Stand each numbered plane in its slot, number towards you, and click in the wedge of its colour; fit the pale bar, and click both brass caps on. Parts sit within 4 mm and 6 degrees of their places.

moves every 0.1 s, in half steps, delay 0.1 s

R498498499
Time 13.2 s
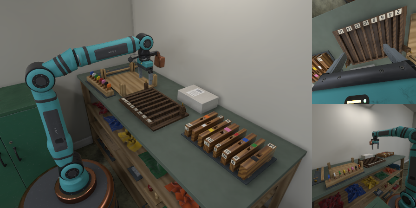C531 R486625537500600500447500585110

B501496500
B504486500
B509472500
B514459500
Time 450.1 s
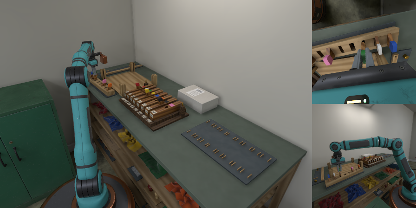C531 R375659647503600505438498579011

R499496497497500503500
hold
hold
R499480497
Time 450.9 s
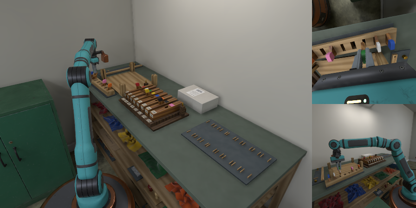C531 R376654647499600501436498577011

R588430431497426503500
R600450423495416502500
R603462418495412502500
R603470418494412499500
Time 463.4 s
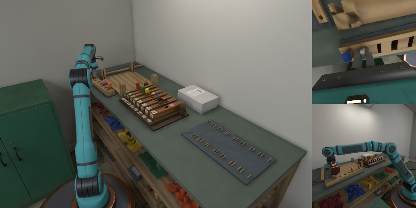C531 R370669658499600499562500421010

hold
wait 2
R501480498
R501460498
R499428497
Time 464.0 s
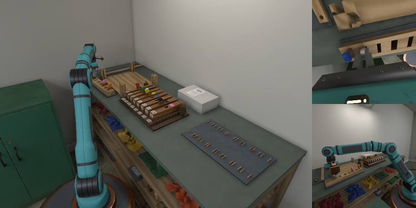C531 R370667659499600499562500421010

R502408494503504499500
R516404483501516498500
R537414468500532500500
R562428451500554500500
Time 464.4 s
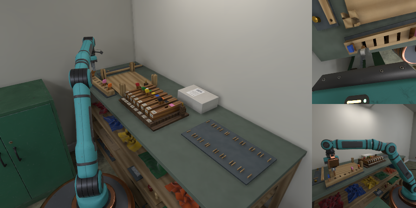C531 R371653657500600500558500418010

R584438436500572500500
R595450425500582500500
R596460422500586500500
R598468422501586498500
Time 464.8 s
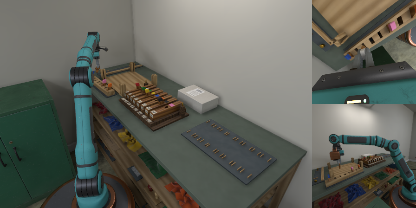C531 R386643647499600500518500402010

R598472422501586498500
R598474424500584500500
R598476424500586500500
R596478423500586500500
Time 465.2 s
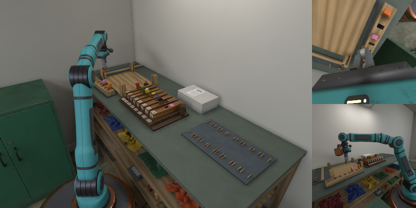C531 R403638633499600500466500406010

R596478422498586499500
R596476422498584499500
R598476422499584497500
R598478424501586498500
